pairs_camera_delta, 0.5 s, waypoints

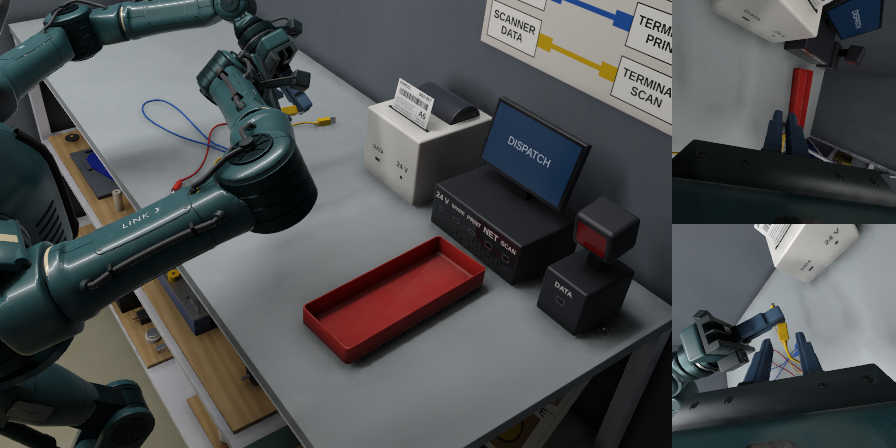R -93 -194 1143, 28 3 96, 32 94 -12, 33. L -58 -208 1198, 56 83 0, 33 -22 -92, 7. Base. Camera 754, 3 -79 -61

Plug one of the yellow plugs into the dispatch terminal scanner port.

R: position x=+10 y=-1 z=+28 rotation rx=+0.3 ry=+0.4 rz=+1.1 | L: position x=+0 y=+0 z=+0 grip=-7
